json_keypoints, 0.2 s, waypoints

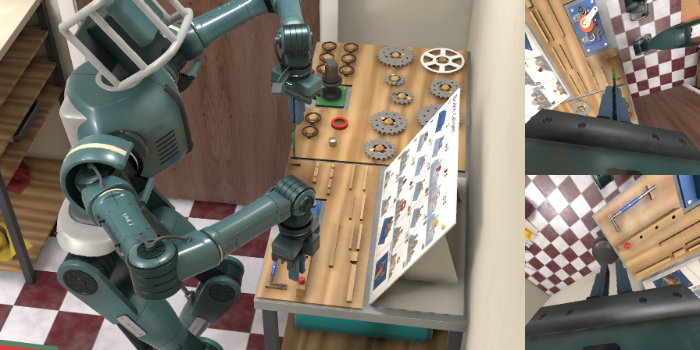R 432 -257 111, 0 0 -100, 35 94 0, 13. L 380 126 197, -1 -1 -100, -85 53 0, 3. Base. Camera 630 -1411 1428, -16 73 -67, 98 17 -5
{"right": {"points": [432.6, -256.4, 230.5, 426.2, -271.9, 110.6, 437.8, -241.1, 110.5]}, "left": {"points": [380.8, 126.9, 317.0, 370.1, 132.3, 197.1, 389.6, 120.2, 197.0]}, "base": [0.0, 0.0, 0.000]}

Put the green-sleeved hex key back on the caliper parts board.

{"left": {"points": [380.0, 148.5, 317.0, 371.7, 157.8, 197.1, 386.1, 138.5, 197.0]}}
